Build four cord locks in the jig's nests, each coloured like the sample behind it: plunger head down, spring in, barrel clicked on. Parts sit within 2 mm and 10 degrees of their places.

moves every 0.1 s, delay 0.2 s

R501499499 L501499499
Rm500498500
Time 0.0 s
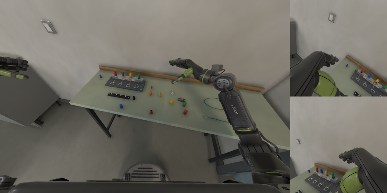C549 R535573356416549521498458591096t515488623i521606624m504606625r487607622l472604602e604605268 L386551327562558552564502423096t515512623i521394624m504394625r487393622l472396602e373588240

Ri498500500m500481499r500489501l500498501
Ri496500500m500456485r500458494l502476507 L501498498
Ri495500500m502446462r502437467l506446496
Rm502460457r503451448l507440468
Ri498500500m502484470l505463455
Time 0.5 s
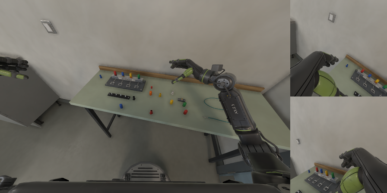C549 R535573356416549521498458591080t515488623i517606624m504560608r488561612l474575609e604605268 L386551327562558552564501423096t515512623i521394624m504394625r487393622l472396602e373588240

Rl501490466
Rm500499494l500500486
Rm500500496r500500498l500502495
Rm500500497r500501496l500501497 Lm500502500
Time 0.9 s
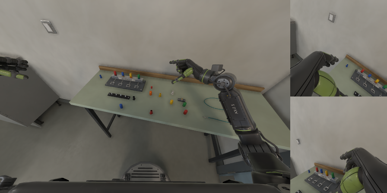C549 R535573356416549521498458591072t515488623i515605624m506544577r490540571l478538563e604605268 L386551327562558552564501423096t515512623i521394624m504394625r487393622l472396602e373588240

Li498500500m500519499r500511501l500502501
Rr500500498 Li496500500m500544485r500542494l502524507
Rr500500499 Li495500500m502554462r502563467l506554496
Lm502539457r503549448l507560468
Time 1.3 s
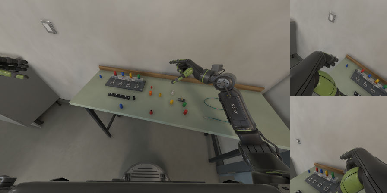C549 R535573356416549521498458591072t515488623i515606624m506544575r490540567l478539560e604605268 L386551327562558552564501423091t515512623i519395624m504418622r487411622l472403606e373588240

Li498500500m502516470l505537455
Lr501503481l501510466
Lm500501494l500500486
Lm500500496r500500498l500498495
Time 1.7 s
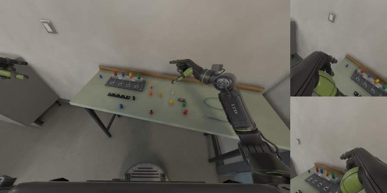C549 R535573356416549521498458591072t515488623i515606624m506544575r490540566l478539560e604605268 L386551327562558552564501423072t515512623i515395624m506456579r490460571l479462566e373588240

Lm500500497r500499496l500499497 B501502499
B502509496
Lr500500498 B504517492
Lr500500499 B506526488
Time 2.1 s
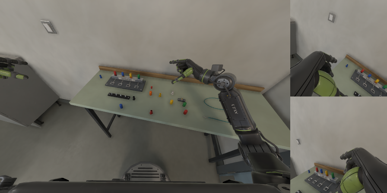C549 R534573356415549521498458591072t515488623i515606624m506544575r490540566l478539560e603605269 L386551327562558552564502423072t515512623i515394624m506456575r490460567l478461560e372588241

B509534485
B510541481
B512547478
B513552476
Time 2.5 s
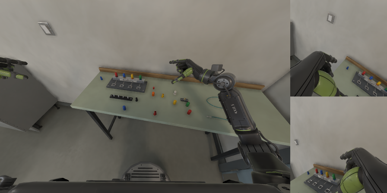C549 R534573356415549521498458591072t515488623i515606624m506544575r490540566l478539560e603605269 L386551327562558552564502423072t515512623i515394624m506456575r490460566l478461560e373588241

B515556475
B515559473
B516561472
B516561472
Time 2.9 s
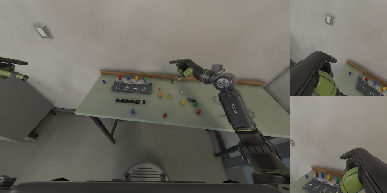C549 R534573356416549521498458591072t515488623i515606624m506544575r490540566l478539560e604605269 L386551327562558552564502423072t515512623i515394624m506456575r490460566l478461560e373588241

B516560472
B515559473
B514555474
B513551477
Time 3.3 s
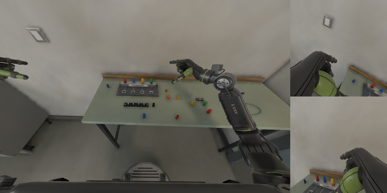C549 R535573356416549521498458591072t515488623i515606624m506544575r490540566l478539560e604605268 L386551327562558552564501423072t515512623i515394624m506456575r490460566l478461560e374588240

B512545479
B510539482
B508532485
B506524489
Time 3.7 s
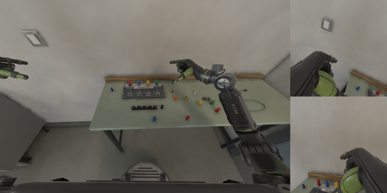C549 R535573356416549521498458591072t515488623i515606624m506544575r490540566l478539560e605605268 L387552327562558552564501423072t515512623i515394624m506456575r490460566l478461560e374588240

B504515493
B501507497
R503499498
hold
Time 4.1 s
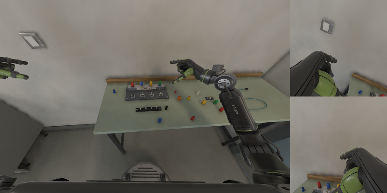C549 R535573356416549521498458591072t515488623i515606624m506544575r490540566l478539560e605605267 L387552327562558552563501423072t515512623i515394624m506456575r490460566l478461560e374588240

hold
hold
hold
hold
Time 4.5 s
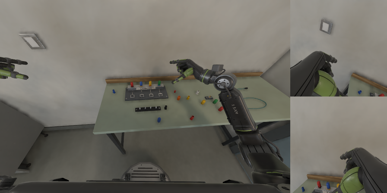C549 R534573356416549521498458591072t515488623i515606624m506544575r490540566l478539560e603605268 L386551327562558552564502423072t515512623i515394624m506456575r490460566l478461560e373588240

hold
hold
hold
R501499499
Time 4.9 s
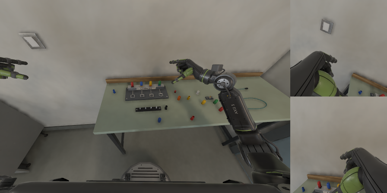C549 R535573356416549521498458591072t515488623i515606624m506544575r490540566l478539560e604605268 L386551327562558552564501423072t515512623i515394624m506456575r490460566l478461560e373588240

R501495499e500496500 L501495499e500496500
R501488499e500489500 L501488499e500489500
R501482499e500483500 L501481499e500483500
R501482499e500482500 L501481499e500482500
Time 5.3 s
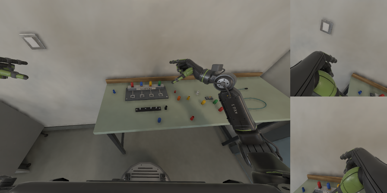C549 R535573356416549521498458591072t515488623i515606624m506544575r490540566l478539560e604605268 L386551327562558552564501423072t515512623i515394624m506456575r490460566l478461560e373588240

R501486499e500487499 L501486498e501487500
L501494498
hold
hold
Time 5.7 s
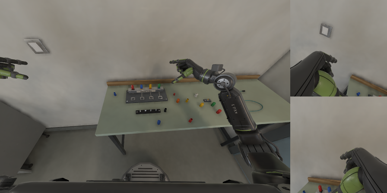C549 R535573356416549521498458591072t515488623i515606624m506544575r490540566l478539560e604605268 L386552327562558552564501423072t515512623i515394624m506456575r490460566l478461560e373588240

hold
hold
R502502499t500508502i500493502 L509502503499501502500t500492502i500507502
R504504499t500512501i500489501 L518507508498503504500t500488501i500511501
Rt500512501i500487501 L530513514497504506500t500488501i500513501
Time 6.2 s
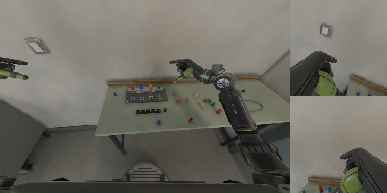C549 R534573356416549521498458591072t515488623i515605624m506544575r490540566l478539560e604605268 L386552327562558552563502423072t515512623i515395624m506456575r490460566l478461560e373588240

R502500499t500511500i500488500 L539518518496506508500t500489500i500512500
Rt500511500i500488500 L543520521495507509500t500489500i500512500
Rt500511500i500488500 L542519520495506509500t500489500i500512500
Rt500511500i500488500 L532514514497505507500t500489500i500512500
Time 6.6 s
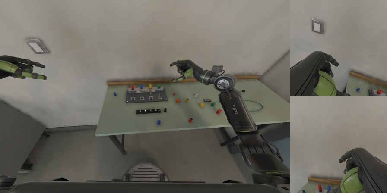C549 R535574356416549521498458591048t515504625i515588626m506544575r490540566l478539560e604605267 L400559334559567544557503418048t515496625i515412625m506456575r490460566l478461560e371581241

Rt500510500i500490500 L521509508498504505500t500490500i500510500
Rt500509500i500495500 L514506506498503504500t500491500i500505500e493470499
Rt500503499i500494499l501500499 L514505506498503504500t500497499i500506499l501500499e494467501
Rt502522495i503474493m500500497r500500498l501500498 L513505505498503504500t502478495i503526493m500500497r500500498l501500498e497475505
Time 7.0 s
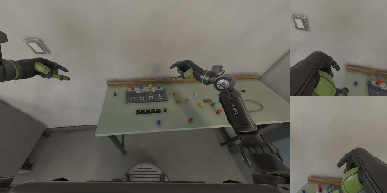C549 R535574356416549521498458591027t515517625i516574626m506544574r490540566l478539560e604605267 L412566340555575536551504414027t515483625i516426626m506456574r490460566l478461560e367568242

Rt500507499i500492499m500500499r500500499l500500499 L513505505498503503500t500493499i500508499m500500499r500500499l500500499e500488510
Rt502524493i502481493m500500498r500500498l500500498 L518510509497504505500t502476493i503519493m500500498r500500498l500500498e506514527
Rt499490502i498515503m500500502r500500501l500500501 L529517515496506508500t499510502i498485503m500500502r500500501l500500501e517536550
L539523519495507510500e524538558
